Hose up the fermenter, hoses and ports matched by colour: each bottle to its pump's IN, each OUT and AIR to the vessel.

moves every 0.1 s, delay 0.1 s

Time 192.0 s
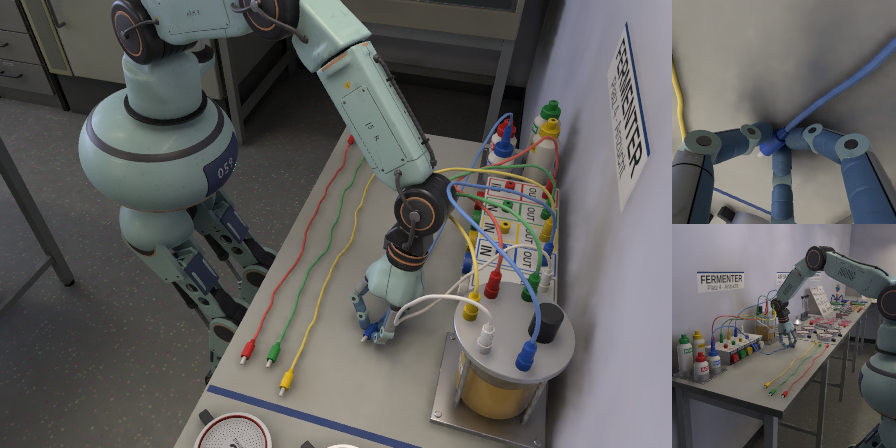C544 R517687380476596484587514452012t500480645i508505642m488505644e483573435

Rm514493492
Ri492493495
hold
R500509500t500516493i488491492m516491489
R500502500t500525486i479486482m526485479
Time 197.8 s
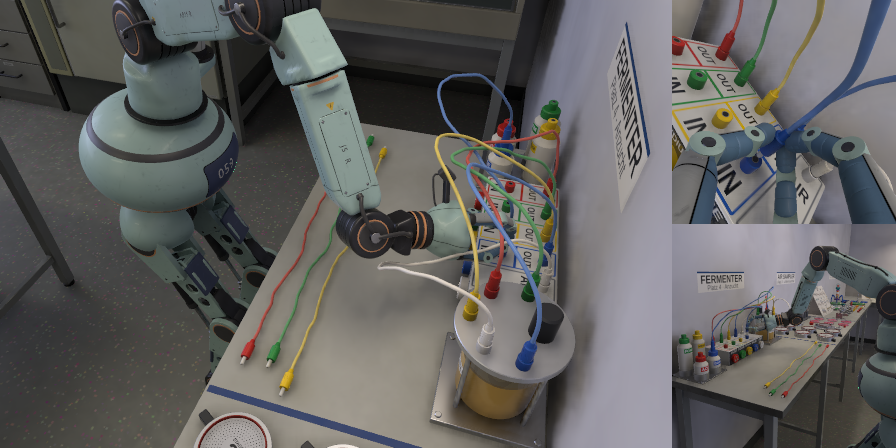C544 R571657406595523521526482405007t500483646i505506642m494506643e479572431

R500512499
R500512499500500501500
R500509500t500522487i481486485m521485482
Rt500525486i478484482m524484479
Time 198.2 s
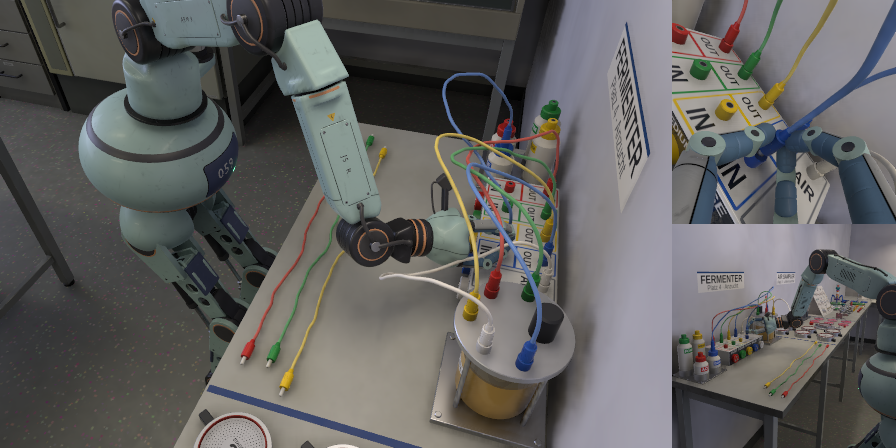C544 R571661406595523522526481405007t500483646i506506642m494506643e480575430

Rt500527483i475483478m527482475
Rt500529482i474482476m528481473
hold
Rt500531480i472481473m529480470
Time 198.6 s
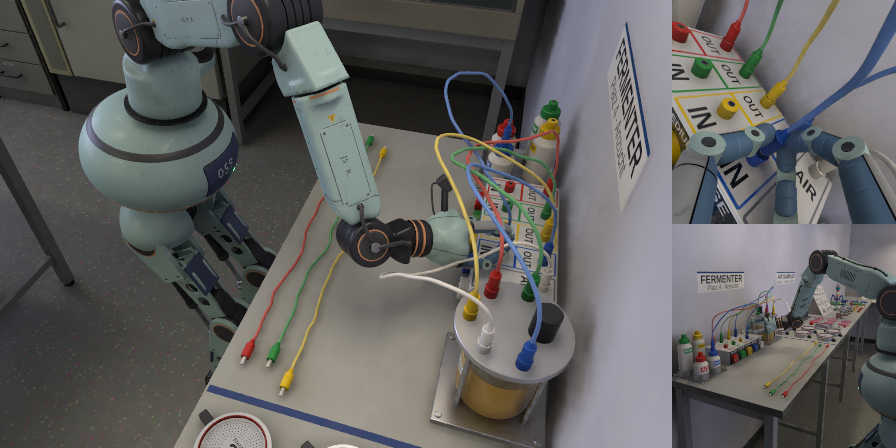C544 R571661406595523522526481405006t500483645i506506642m495506643e480576430

R501507500t500532478i470480471m531480468
R501509499i470480470m531479467
R500511499501500502500
R500513499
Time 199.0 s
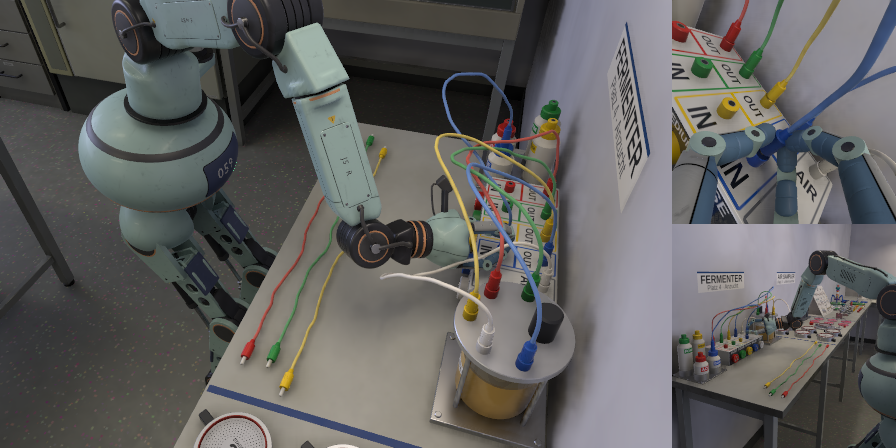C544 R571662406595522522526481405006t500483645i506506642m495506643e480576430

R501515499
R501516499500501503500
R501513499
R501513499500500502500
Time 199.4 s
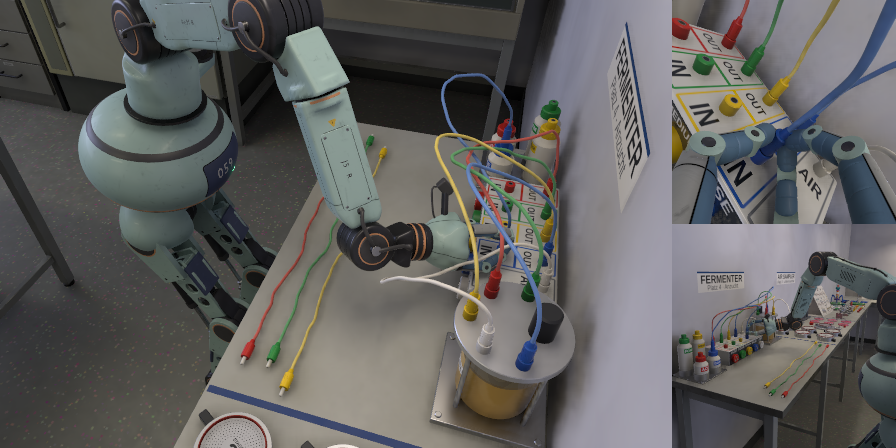C544 R571663406595523522526482405006t500483645i507506642m496506643e480578429

hold
hold
hold
R500508499
R500503499
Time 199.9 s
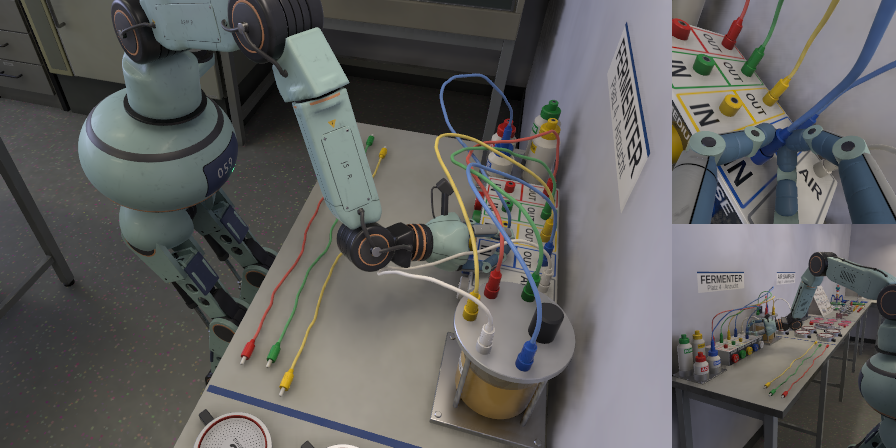C544 R571663406595523523527483405006t500483645i507506642m496506643e480578429

R501500499
R501498499
R500498499
hold
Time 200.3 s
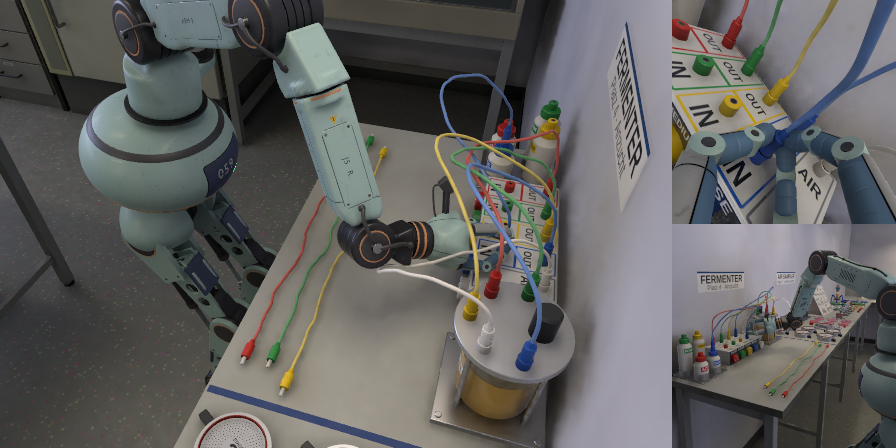C544 R571662406594525522527483405005t500483645i505505642m495505643e480576430

hold
Rt500518491i483489488m518488486
Rt500501500i499500500m501500500
Rt500498500i502501500m499501500
R501499499t500497500i503502500m497502500
Rt500495499i507504501m491505500
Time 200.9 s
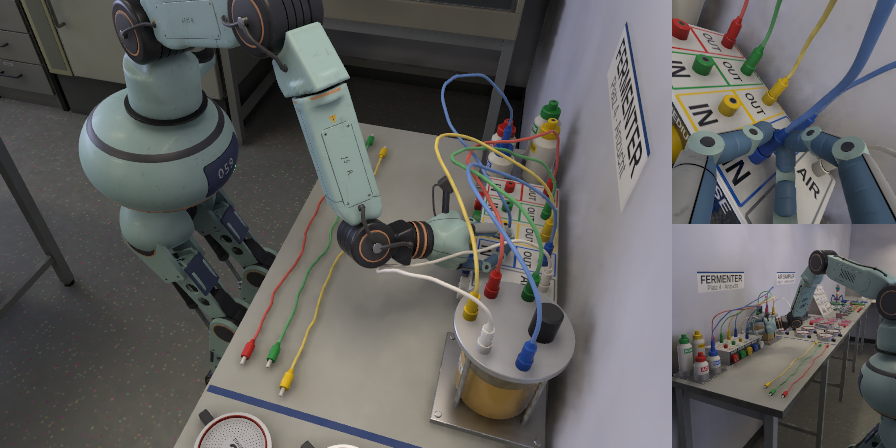C544 R571662406594525522527483405009t500480647i506506643m493506644e480576430

Rt500495500i509504503m490505502
Rt500495500i510504503m490504502
Rt500500501i508502503
Rt500502500i505502502m496501501
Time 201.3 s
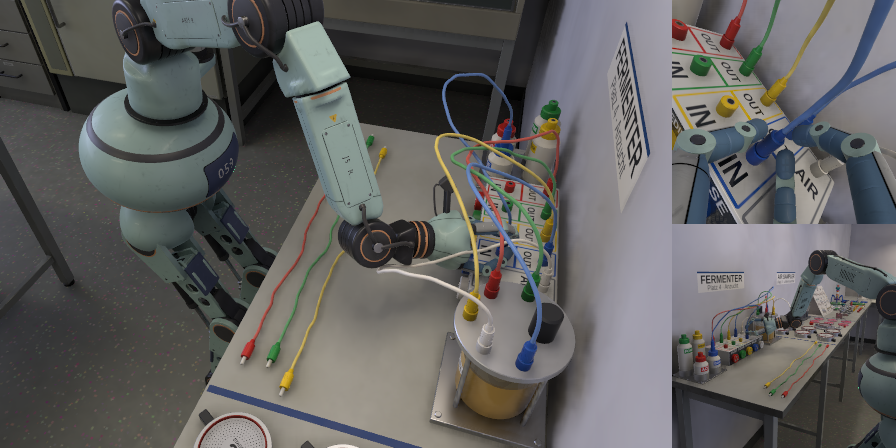C544 R571662406594524522527483405026t500474646i515510645m484510645e480576430

Ri503501501
R495499499
R488495498
R481491496501501501500
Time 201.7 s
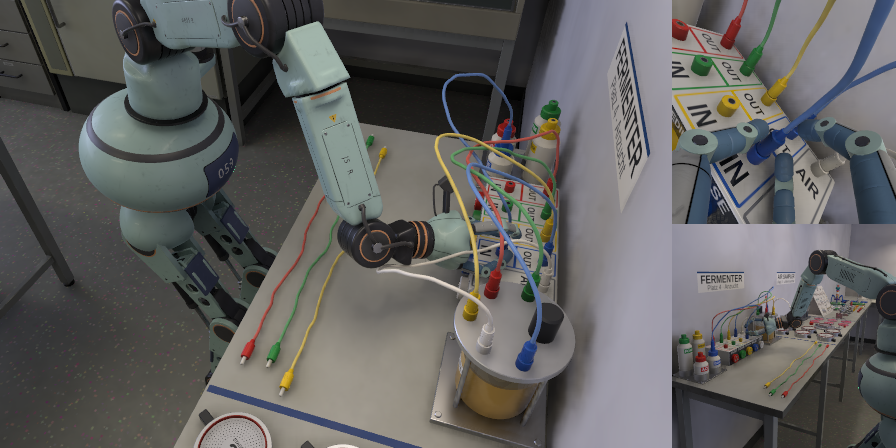C544 R571662406594525522527483405030t500476646i520512646m480511646e479576429

R476489495502503502500
R475489497504507503500
R477490501506511506500
R480492508508513508500
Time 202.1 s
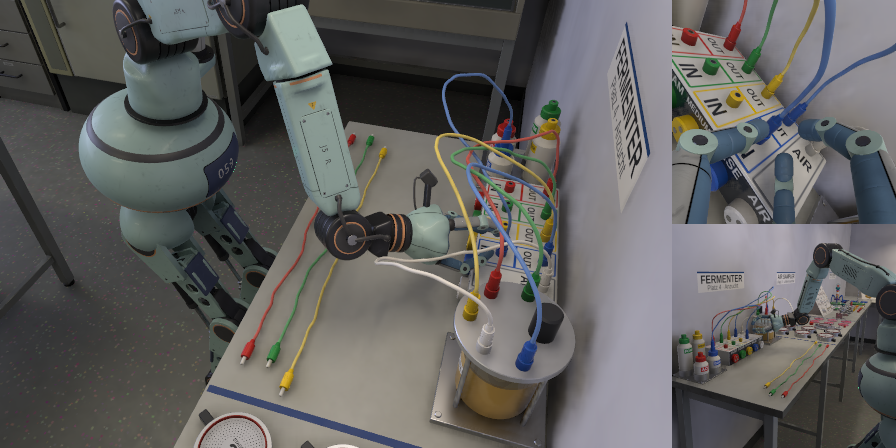C544 R561658404595526518522487403030t500476646i520512646m480511646e475568429

R481493512509513509500
R483495516509513509500
R484496519509514509500
R485496523510514509500
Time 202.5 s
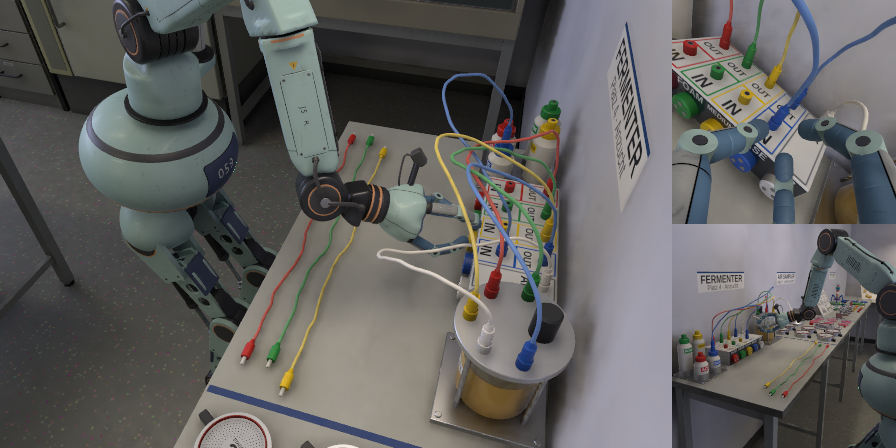C544 R553655408593537503503501400030t500476646i520512646m480511646e472554437

R486496526510513510500
R487497529509513510500
R488497532510513510500
R488497535510513509500
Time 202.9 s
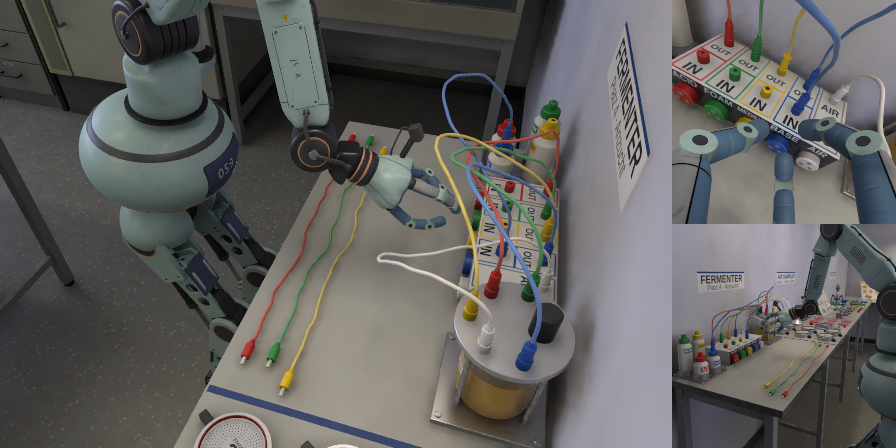C544 R546654419586550491481514403030t500476646i520512646m480511646e470543449

R489497538510513509500
R489498541511513509500
R490498542511512509500
R490498543512512509500
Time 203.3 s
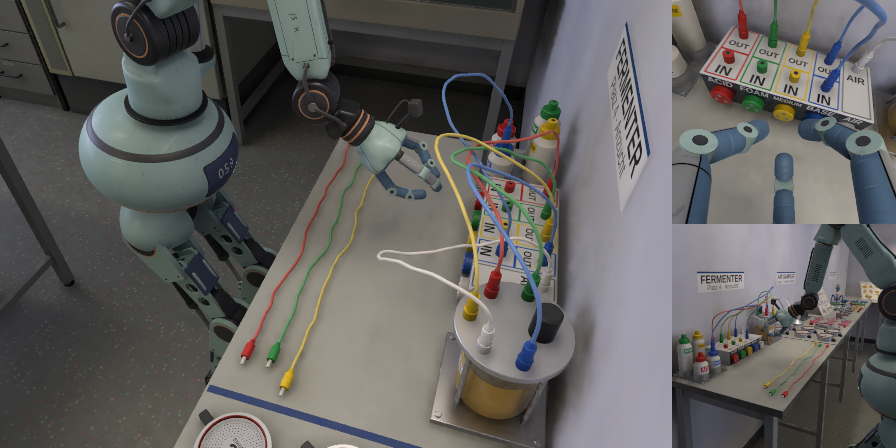C544 R540653435576562483460525412030t500476646i520512646m480511646e467533463

R491499543512512509500
R491500543513512508500
R492500542513511507500
R492501540513511507500
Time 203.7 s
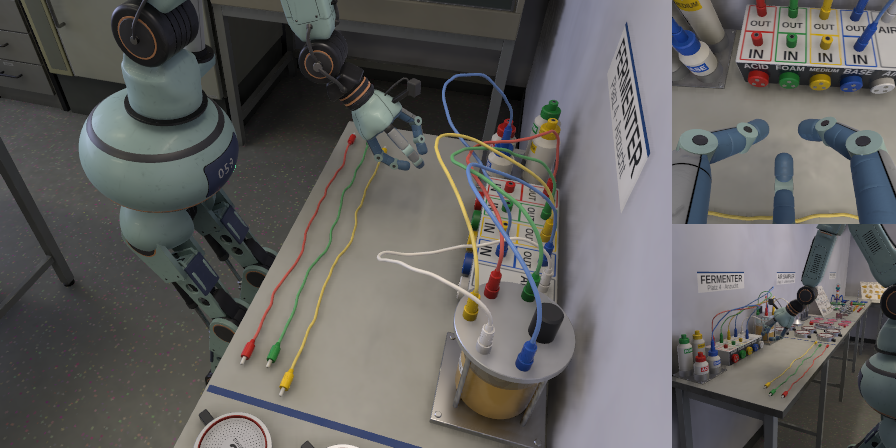C544 R536653454565574483441534427030t500476646i520512646m480511646e463527476

R493502539513511508500
R494502538514511508500
R494502536514511507500
R494504532513511507500
